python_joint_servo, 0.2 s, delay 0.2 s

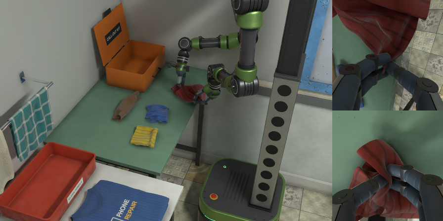R joints -10 1 79 40 -78 87, 456 -86 49, 3 0 -100, 8 -100 1, 0, tips 0 -6 142, 12 7 144, -12 6 144. L joints -55 -15 90 0 -75 55, 325 8 31, 65 0 -76, -76 0 -65, 0, tips 0 3 145, 12 -4 147, -12 -4 147. Torso joints 799. Base. Camera -161 1843 1401, 27 -75 -60, -94 -35 1
right.servo_j([-0.174, 0.025, 1.378, 0.705, -1.354, 1.516])
right.gripper.move(0.000)
right.move_thumb(0.000, -0.006, 0.142)
right.move_index(0.012, 0.007, 0.144)
right.move_middle(-0.012, 0.006, 0.144)
left.servo_j([-0.951, -0.261, 1.579, -0.008, -1.311, 0.954])
left.gripper.move(0.000)
left.move_thumb(0.000, 0.003, 0.145)
left.move_index(0.012, -0.004, 0.147)
left.move_middle(-0.012, -0.004, 0.147)
torso.move(0.799)
base.move(0.000, 0.000, 0.000)

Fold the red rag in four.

right.servo_j([-0.208, 0.043, 1.331, 0.710, -1.309, 1.522])
right.move_thumb(0.000, 0.007, 0.135)
right.move_index(0.012, -0.004, 0.139)
right.move_middle(-0.012, -0.005, 0.139)
left.servo_j([-0.909, -0.303, 1.612, -0.009, -1.300, 0.912])
left.move_thumb(0.000, -0.018, 0.133)
left.move_index(0.012, 0.014, 0.137)
left.move_middle(-0.012, 0.014, 0.137)
